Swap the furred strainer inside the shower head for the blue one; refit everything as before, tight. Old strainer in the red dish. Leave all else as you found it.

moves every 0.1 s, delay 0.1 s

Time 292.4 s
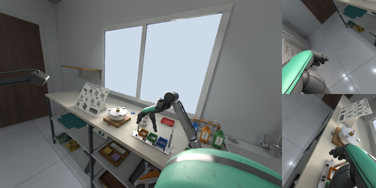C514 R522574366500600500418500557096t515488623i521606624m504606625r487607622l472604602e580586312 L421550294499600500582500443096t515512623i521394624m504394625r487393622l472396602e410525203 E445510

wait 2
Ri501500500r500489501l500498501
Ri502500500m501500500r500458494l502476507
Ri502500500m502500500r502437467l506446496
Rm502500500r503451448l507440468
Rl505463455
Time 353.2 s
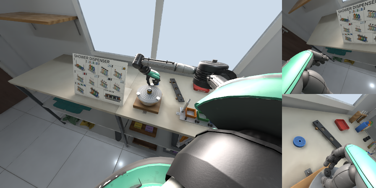C546 R527608380500600500596500528022t515527624i524564625m507565625r490540566l479539560e573550326 L415539280499600500553500415096t515512623i521394624m504394625r487393622l472396602e384529197 E468545

R500500500t500503500m500495500
Rt500499500i500496500m500495500
Ri500495500m499500500
Ri500495500
Rt500501500i499498500m500498499
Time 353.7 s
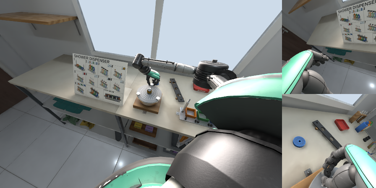C546 R527608380500600500596500528017t515528624i524557626m506562626r490540566l479539560e573550326 L415539280499600500553500415096t515512623i521394624m504394625r487393622l472396602e384529197 E468545

Rt501508498i499497498m500495498r500500499l500500499
Rt501511498i498496498m500493498r500500497l500500497
R500500499500498500500
R500499500500490500500t501511497i499494498m500493497r500500497l501500497
R500500499500479500500t501512497m500492497r500500497l501500498
R500500499500463500500r500500497l500500498e528488492
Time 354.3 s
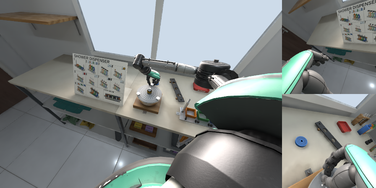C546 R527608380500600500593500536014t515530624i524557625m506560625r490540562l479540556e574550326 L415539280499600500553500415096t515512623i521394624m504394625r487393622l472396602e384529197 E468545

R500500499500451500500r500500497l500500498
R500500499499445500500t500514496i498493497m499492497r500500497l500500498
R500500498499444500500t499516495i498492497m499492496l500501498
R500500498500443500500t499518494i498491497m499491496r499501498l500501498
R501500497500444500500
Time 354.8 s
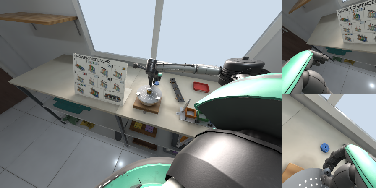C546 R527608380500600500533500594013t516531624i524557625m506560625r491540558l479540553e592544319 L415539280499600500553500415096t515512623i521394624m504394625r487393622l472396602e384529197 E468545

R501500497500445501500i498490496l500501499
R502501498499447501500r500501499l500501499
R502501498499452501500
R503500499500457500500t499516495m500489495r500502499
R503500500500460500500
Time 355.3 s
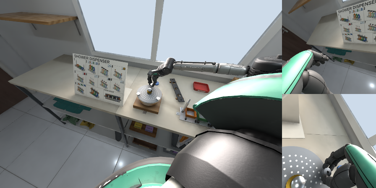C546 R527608379500600500446500584012t516532624i524557625m506561625r490541557l478542551e605538309 L415539280499600500553500415096t515512623i521394624m504394625r487393622l472396602e384529197 E468545

R503501500500462500500
R504501501500461500500
R504501501499459500500
R504501501499455500500e481508517
R503501501499450500500
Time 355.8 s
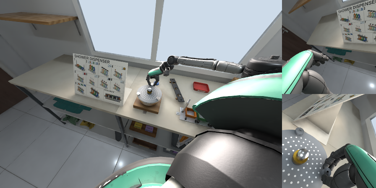C546 R527608379500600500404500529012t516532624i524557625m507561625r490543556l478542551e603539311 L415539281499600500553500415096t515512623i521394624m504394625r487393622l472396602e385529197 E468545

R503501502499445499500
R503501502499444499500
R503501502499443499500
R502501502499443499500e440506527
R502501502499444499500
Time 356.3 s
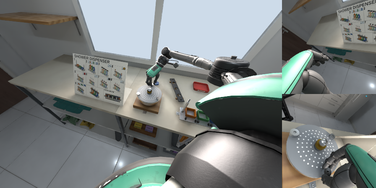C546 R527608379499600501421500439012t515532624i524557625m507561625r490543556l478542551e584545323 L415539281499600500553500415096t515512623i521394624m504394625r487393622l472396602e384529197 E468545

R501500503499444498500
R501498502499453498500t498516495i498491497m499488495
R501495502499474498500
R501492502
R501489501
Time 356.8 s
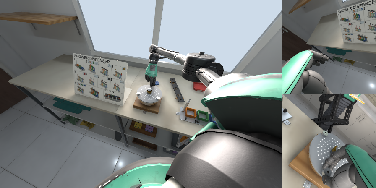C546 R528607379499600500481500402013t513532624i524556625m507562626r490543556l478542551e561545331 L415539280499600500553500415096t515512623i521394624m504394625r487393622l472396602e385529197 E468545

R500490501t502515495m499486494
R500494500t502514496i498494498m499488495
Rt502511497i499496499m499490496
Rm499491496
Ri499496498
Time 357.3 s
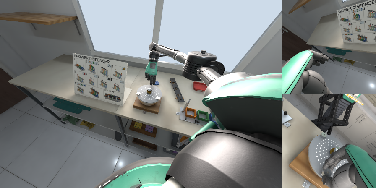C546 R527604379500600500480500402013t514530624i524556625m506560626r490543556l478542551e561544331 L415539280499600500553500415096t515512623i521394624m504394625r487393622l472396602e384529197 E468545

R500499500
R500497500500507500500
R500495500500514500500
R501494500500519501500
R501494500500520501500e520496497
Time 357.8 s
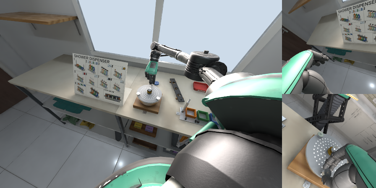C546 R527603380500600500469500405013t514530624i524556625m506560625r490543556l478542551e563544330 L415539280499600500553500415096t515512623i521394624m504394625r487393622l472396602e384529197 E468545

R503495501500521500500
R504496502500521500500
R505498502500521500500
R504498503500520501500
R505498503500520501500
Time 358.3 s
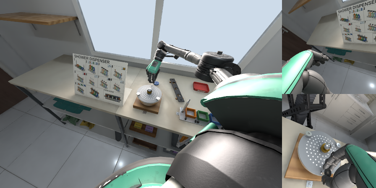C546 R529601381500600500437500423013t514530624i524556625m506560625r490543556l478542551e573543328 L415539281499600500553500415096t515512623i521394624m504394625r487393622l472396602e384529197 E468545

R505499503500520501500
R505498503501520500500
R505499503500520500500
R505498503500520501500
R505499503500520501500
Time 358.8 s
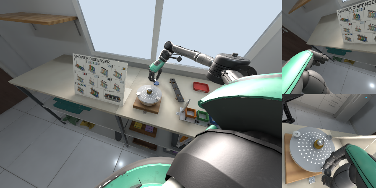C546 R531601382500600499414500449013t514530624i524556625m506560625r490543556l478542551e583543324 L415539281499600500553500415096t515512623i521394624m504394625r487393622l472396602e384529197 E468545

R505499502501520500500
R505498503501520500500
R505498503500520500500
R505498503500520501500
R505500502500520501500
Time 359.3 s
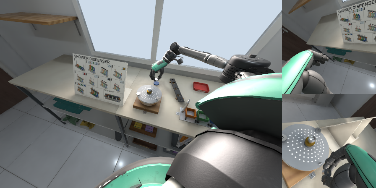C546 R534600384500600500402500482013t514530624i524556625m506560625r490543556l478542551e593542319 L415539281499600500553500415096t515512623i521394624m504394625r487393622l472396602e384529197 E468545

R505500503501520500500
R505500503501520500500
R505500503500520500500
R505500502500520501500
R505500503500520501500
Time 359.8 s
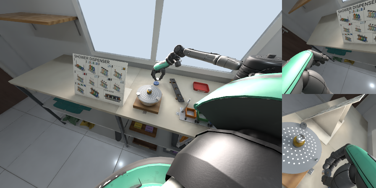C546 R536600385500600500402500517013t514530624i524556625m506560625r490543556l478542551e600539313 L415539281499600500553500415096t515512623i521394624m504394625r487393622l472396602e384529197 E468545

R505501502500520500500t500512496i499497499
R505503503501520500500
R509513505501516500500
R513524509500511500500
R517539511
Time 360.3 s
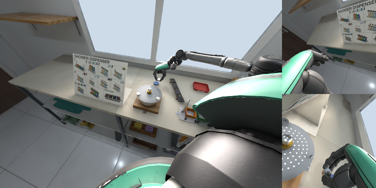C546 R540604387500600500412500547013t514530624i523557625m506560625r490543556l478542551e605537309 L415539281499600500553500415096t515512623i521394624m504394625r487393622l472396602e384529197 E468545

R517548511e490510509
R513551507t499513496i500496499m500490495
R508545505t500515495i500495498
R503539501t500517495i499494498m500489494
R501531500t500518494m500488494
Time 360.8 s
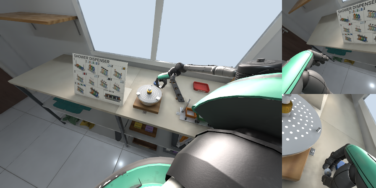C546 R546627391499600499413500550013t514530624i524556625m506560625r490543556l478542551e600542312 L415539280499600500553500415096t515512623i521394624m504394625r487393622l472396602e384529197 E468545

R500518500
Rt499513496i499497499m499491496r500501499
Rt500514496
Rt500516496i499496499m499490496
Rt500518494i499495498m500489495
Rt500510497i500497499m500494497
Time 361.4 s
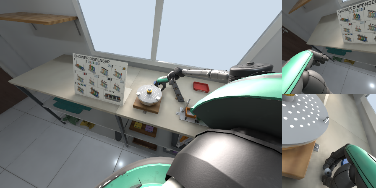C546 R546632392499600500413499550013t514530624i523556625m506560625r490543556l478542551e598546314 L415539280499600500553500415096t515512623i521394624m504394625r487393622l472396602e384529197 E468545

R501500500t500501500i500500499m500499500
R501499500t500499500i500501500m499501500
Rt500498500i500502500m500501500
R500496500t500498500i500502501m500502500
R500491500t500498500i500503500m500503500
R499481499500504500500t500493500i500512500m500508500r500499502l500499501
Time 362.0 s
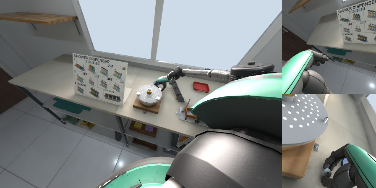C546 R546632391499600500413500550018t514527624i524558625m506562625r490543556l478542551e598546314 L415539280499600500553500415096t515512623i521394624m504394625r487393622l472396602e384529197 E468545

R498469499500511500500t501494500i500512500m500508500r500498506l500499503
R496460497501517500500t501497500r500499504l501497504
R494456495501520501500r500497504l501499505
R491457493500520501500r500498504
R488459492499520501500l500500503
